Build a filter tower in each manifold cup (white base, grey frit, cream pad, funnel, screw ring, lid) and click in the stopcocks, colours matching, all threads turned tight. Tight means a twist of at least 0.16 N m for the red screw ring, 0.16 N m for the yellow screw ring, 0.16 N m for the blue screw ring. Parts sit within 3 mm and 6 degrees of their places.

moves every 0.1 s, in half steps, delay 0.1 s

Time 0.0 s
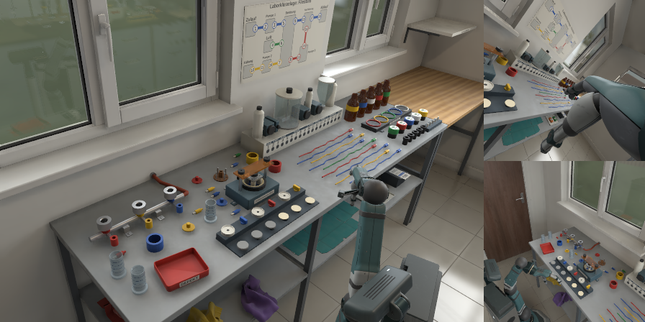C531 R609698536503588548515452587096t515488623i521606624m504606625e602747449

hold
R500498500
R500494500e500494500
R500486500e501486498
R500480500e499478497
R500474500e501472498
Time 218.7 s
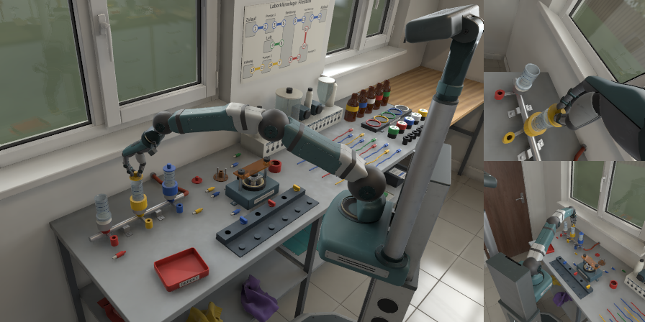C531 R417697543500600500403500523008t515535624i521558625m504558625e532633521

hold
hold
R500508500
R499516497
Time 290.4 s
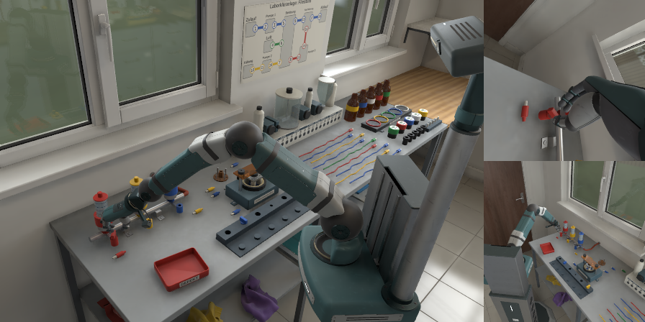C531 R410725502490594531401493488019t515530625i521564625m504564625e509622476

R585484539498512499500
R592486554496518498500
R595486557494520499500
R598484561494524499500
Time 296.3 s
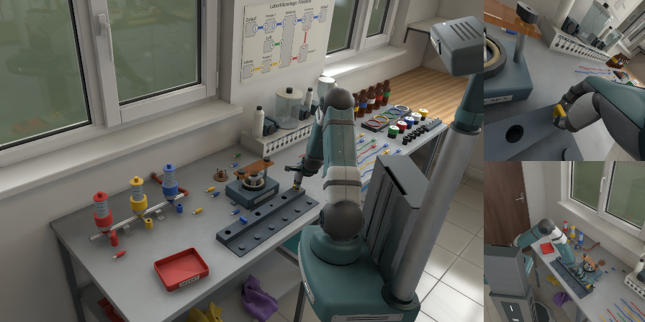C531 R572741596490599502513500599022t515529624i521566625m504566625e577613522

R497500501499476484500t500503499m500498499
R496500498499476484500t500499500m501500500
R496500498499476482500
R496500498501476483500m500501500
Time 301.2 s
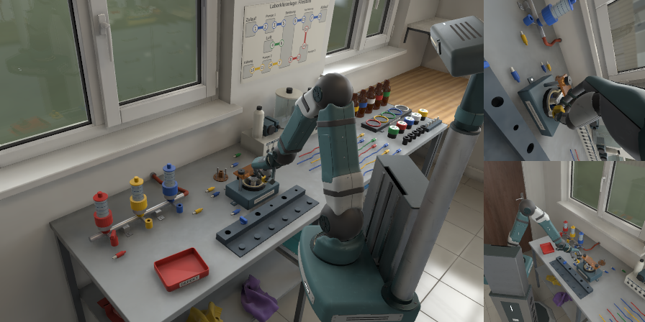C531 R531713568525590536420498560006t514536624i521556625m505557625e564591489

R399504442501474503500
R398514444499474502500
R398516444499474502500
R396514443501474503500
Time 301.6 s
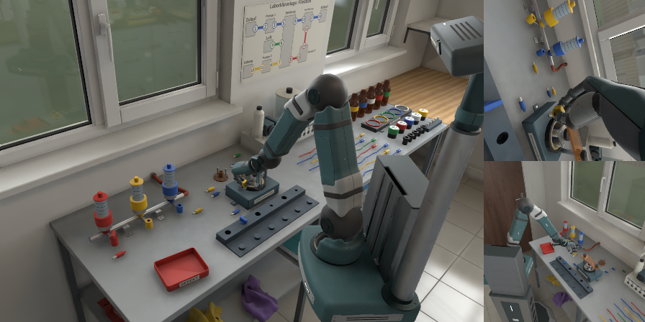C531 R512712556517590541410497544006t514536624i521556625m505557625e558591485

R396516443501474503500
R395516447500476504500
R396516450500476504500
R396516450501478503500
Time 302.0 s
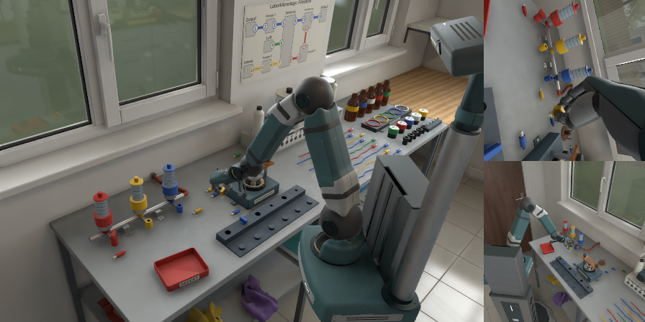C531 R491715546508590543404495527006t514536624i521556625m505557625e550594485

R396516450499478502500t508535482
R393516450499480502500
R393516450501480503500
R394516453501480503500
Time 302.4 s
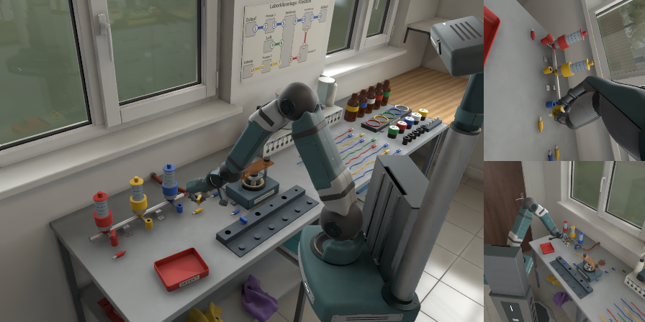C531 R470718536500590544401494512006t515536624i522557625m505557625e540598485

R393516455499482502500
R394516458499484502500
R399516462499486502500
R410520480501490503500
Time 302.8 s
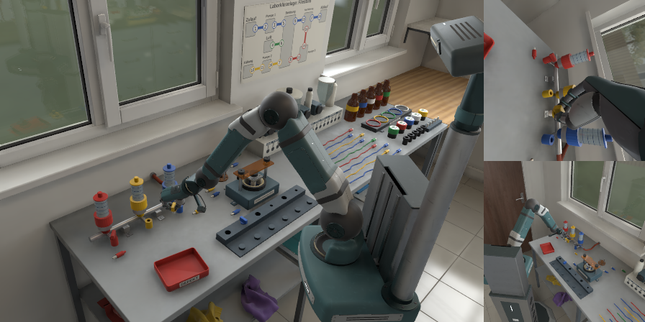C531 R449722528494590544400494499006t515536624i522557625m505557625e528605484

R424526502
R442528521
R457526531500502500500
R474518523
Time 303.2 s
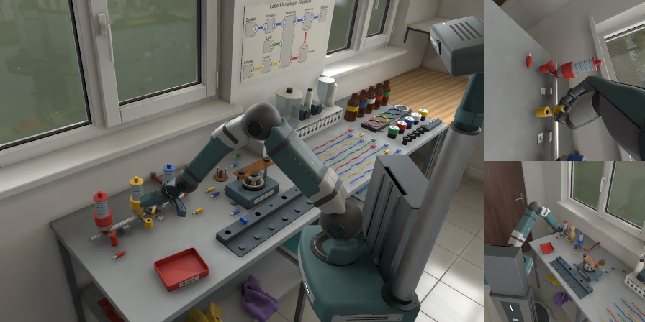C531 R433727527491590543400493494006t515536624i522557625m505557625e519613485

R488508512
R496502505
hold
R500500500
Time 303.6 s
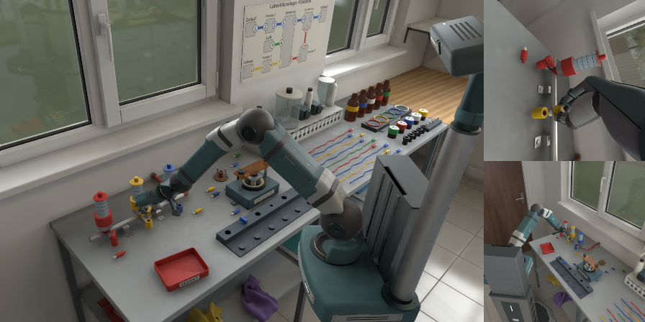C531 R429729531492590543400493495006t515536624i522557625m505557625e516617487

hold
hold
R497508503
R491518505
R491526505
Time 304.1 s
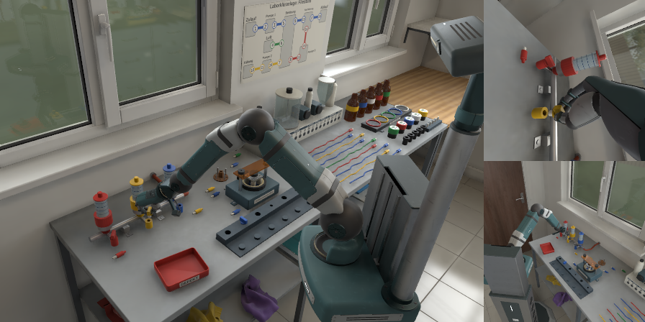C531 R429729531491590544400493495006t515536624i522557625m505557625e516618487

R495526502
R500524500
R500520500
R500522500
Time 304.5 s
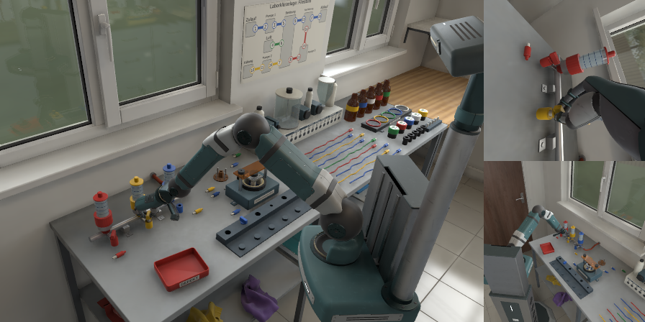C531 R428735532491590544400493495006t515536624i522557625m505557625e513622489

R500522500
R501518498
R503518499
R503522499
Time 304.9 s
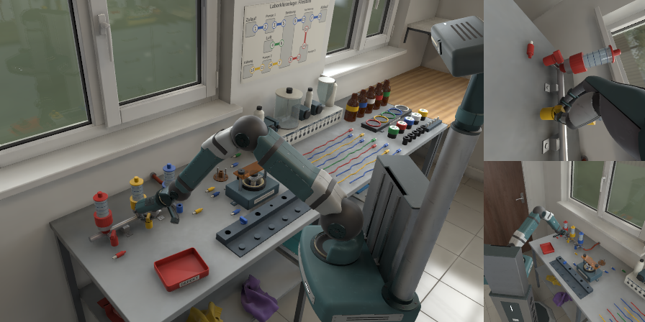C531 R427737532491589544400492495006t514536624i521556625m505557625e512624489

R503526499498500499500
R502530501t506536482i498476488m500487494
R503534499
R503538499
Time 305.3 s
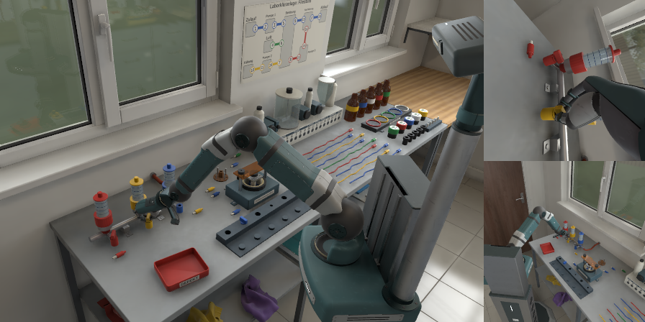C531 R427738532490589544400491495005t513536624i521556625m504557625e512624490

R502540501
R502530501
R502518501
R502506501
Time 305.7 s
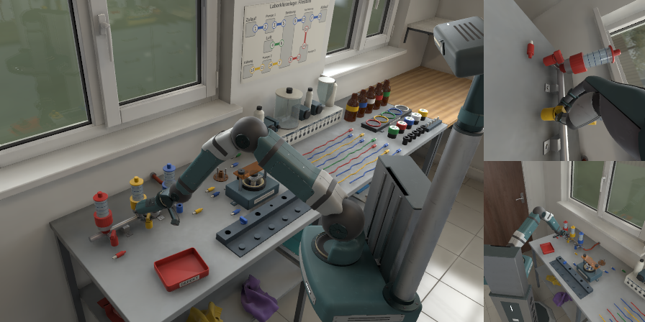C531 R427738532490589544401491495005t513536624i521556625m504557625e512625490

R502496501499500497500
R502494501
hold
hold
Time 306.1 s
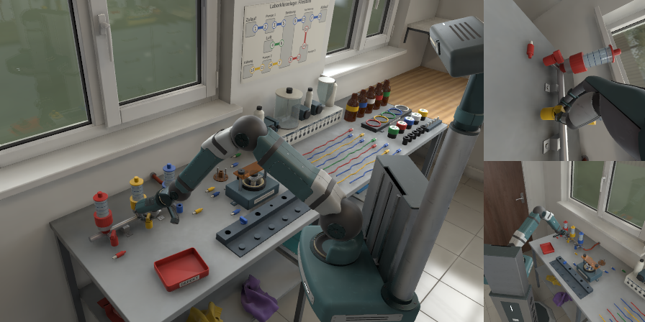C531 R427738532491590543400492495006t514537624i521557625m504557626e512624489

Rt503519493i499487495m500493497
R500498500t500499500i500499500m500499500
Rt500498500i500502500m500502500
Rt500497500i500504500m500504500
Rt501495499i500506499m500506499
Rt501495500i500506499
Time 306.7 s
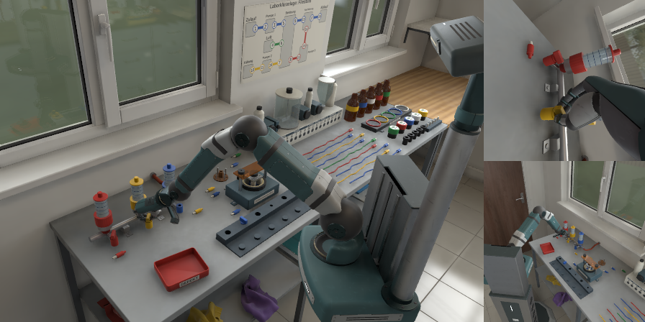C531 R427737532491590543400492495011t513533624i521560626m504560626e512624489

Rt501497500i500503500
R500486500
R501468498
R512454488
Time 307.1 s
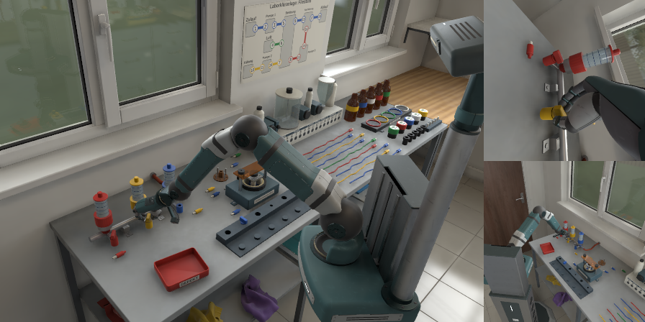C531 R427736532491590543400492495020t514529624i521565625m504565625e513623489

R525452474500498500500
R541456468m500499500
R556464469498500499500
R574474488494508499500
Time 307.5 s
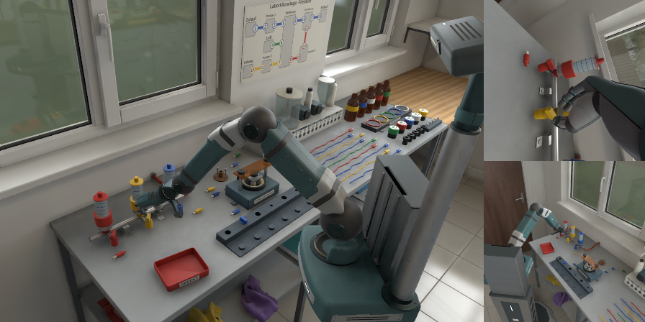C531 R432727528490589544400492494020t515529624i521564625m504564625e518614486

R586482513491518500500
R590490529487524500500
R588492534482530501500
R582492531482532501500
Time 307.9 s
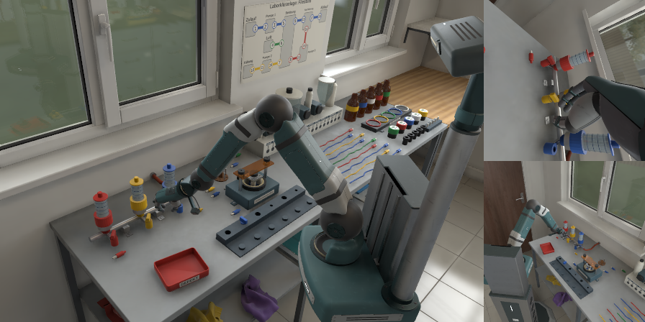C531 R449723528494592539401491505020t515529624i521564625m504564625e528605485

R574490530481532502500
R568492529481532502500
R566492528481532502500
R566494528481532502500
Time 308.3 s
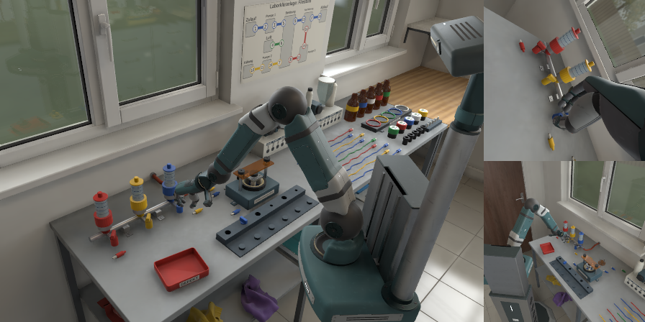C531 R465721533500596527405492529020t515529624i521564625m504564625e536600486

R566492528483532503500
R566492528483532503500
R567494527483532503500
R571492528485534504500
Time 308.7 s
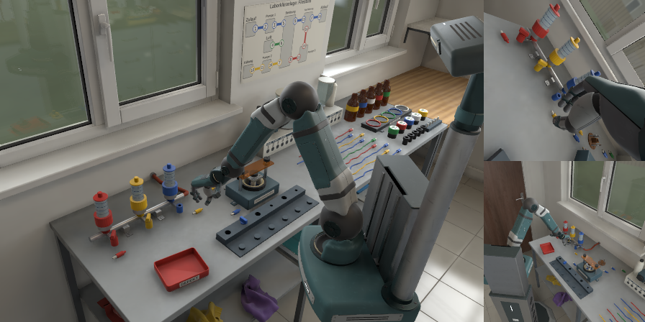C531 R478720538502599514414495551020t515529624i521564625m504564625e543597487

R575492528487534505500
R581494531489532504500
R582498531490532502500
R572510526493526501500
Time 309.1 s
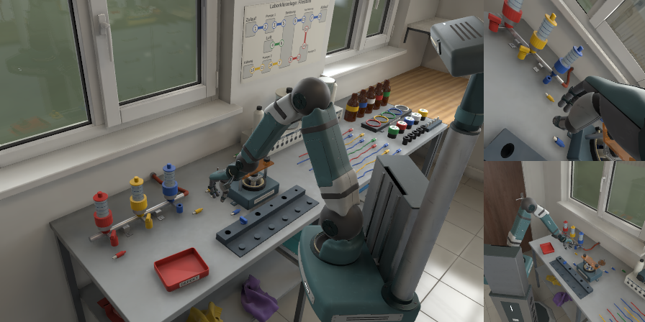C531 R493718543500600503429498571020t515529624i521564625m504564625e550594487

R551524519497516501500
R530528512
R515520507501502498500
hold
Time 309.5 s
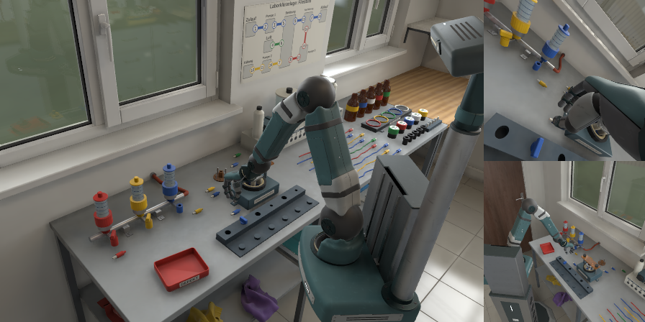C531 R504722547499600500439500579020t515529624i521564625m504564625e553594490

R502502501
R499500502500500500500
hold
R500500500
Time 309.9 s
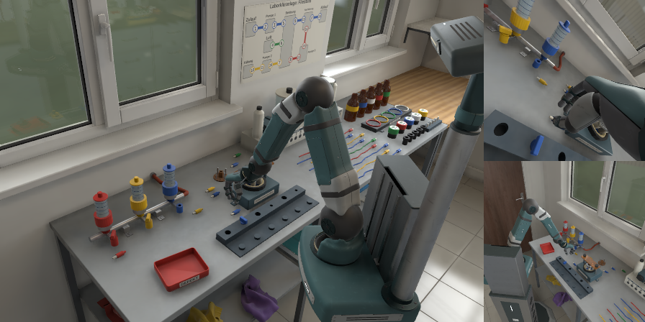C531 R504723547500600500439500579020t515529624i521564625m504564625e552595491

B500500504
B498500514
B496500527
B494500538
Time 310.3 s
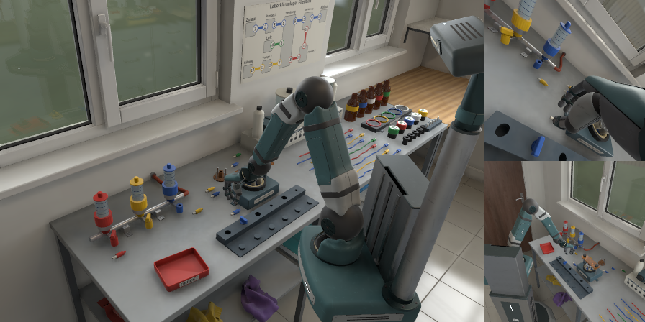C531 R503723546500600500438500578020t515529624i521564625m504564625e552595490

R501500498 B493500548
B491500557
R498500499 B490499566
B489499572
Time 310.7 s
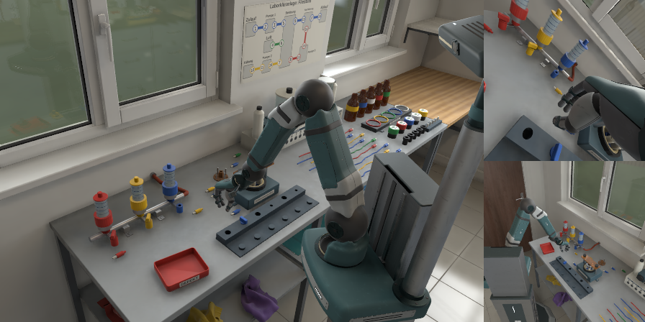C531 R495723533500600500427500569020t515529624i521564625m504564625e551595484

B489499575
B489499577
R501500498 B489499578
B489499577
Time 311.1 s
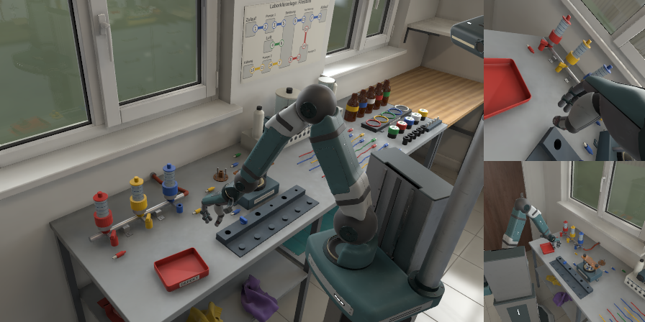C531 R486723510500600500414500551020t515529624i521564625m504564625e552595476

B490499572
B491499565
B492499557
B494499548
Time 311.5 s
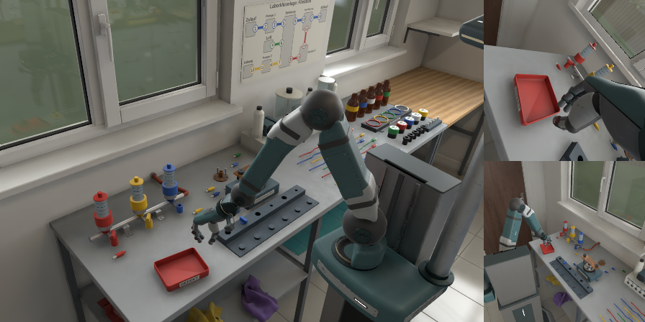C531 R483723488500600500405500532020t515529624i521564625m504564625e554595468

R500500500 B496499537
R497500501 B497499525
hold
R501500503 B496499497
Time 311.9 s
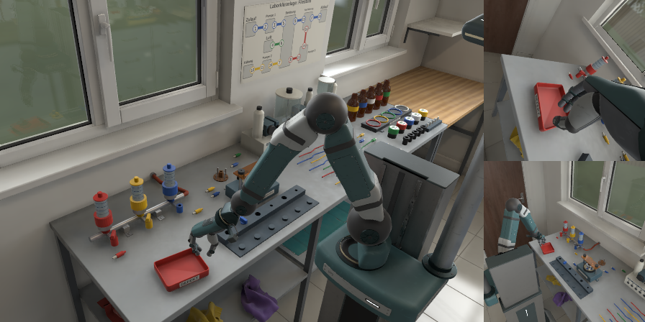C531 R482723476500600500402500522020t515529624i521564625m504564625e555595464

B490500482
B480500464
R503498503 B472501445
R501498503 B465502430
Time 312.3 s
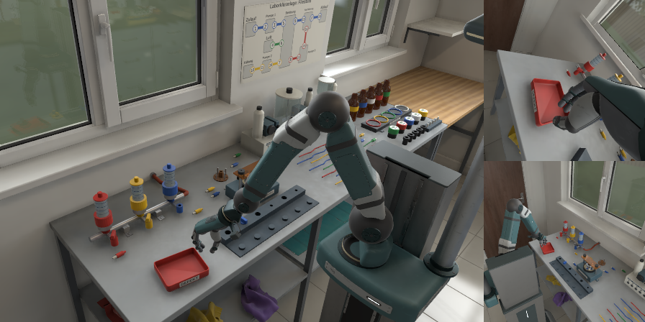C531 R486723483500600500403500525020t515529624i521564625m504564625e558595468

B460503419
R501500503 B457504415
B457504415
B459504419
